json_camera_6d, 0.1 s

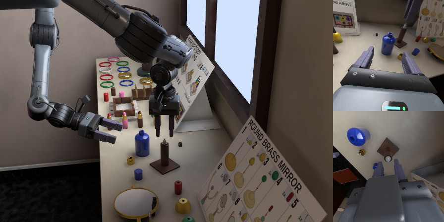R -6 68 1338, 1 89 45, 100 2 -5, 32. L -179 78 1451, 96 29 -2, -16 44 -88, 78. Base. Camera 799, -1 -89 -45
{"right": {"position": [-0.006, 0.068, 1.338], "rotation": [0.054, -0.451, 0.891, 0.999, 0.018, -0.051], "gripper": 0.032}, "left": {"position": [-0.179, 0.078, 1.451], "rotation": [0.248, -0.848, -0.469, -0.157, 0.443, -0.883], "gripper": 0.078}, "base": [0.000, 0.000, 0.000]}

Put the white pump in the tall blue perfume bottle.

{"right": {"position": [-0.006, 0.076, 1.343], "rotation": [0.053, -0.451, 0.891, 0.999, 0.018, -0.050], "gripper": 0.032}, "left": {"position": [-0.179, 0.078, 1.451], "rotation": [0.248, -0.848, -0.469, -0.157, 0.443, -0.883], "gripper": 0.078}, "base": [0.000, 0.000, 0.000]}
